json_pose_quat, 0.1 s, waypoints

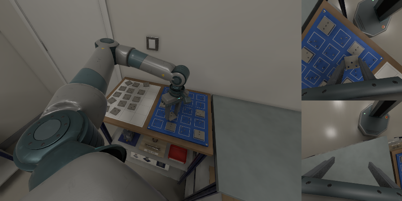R 519 -344 251, 0 0 -100, 0 100 0, 128. L 485 250 64, -1 0 -100, -95 31 1, 49. Base. Head 44 44. Camera 114 57 577, 51 49 -70, 69 -72 0
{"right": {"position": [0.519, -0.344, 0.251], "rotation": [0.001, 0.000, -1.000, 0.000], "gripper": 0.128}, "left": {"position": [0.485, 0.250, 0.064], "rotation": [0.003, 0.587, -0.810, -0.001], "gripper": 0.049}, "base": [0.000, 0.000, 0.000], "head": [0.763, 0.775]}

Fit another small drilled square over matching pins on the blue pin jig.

{"left": {"position": [0.550, 0.162, 0.064], "rotation": [0.002, 0.403, -0.915, -0.001], "gripper": 0.040}, "head": [0.758, 0.774]}
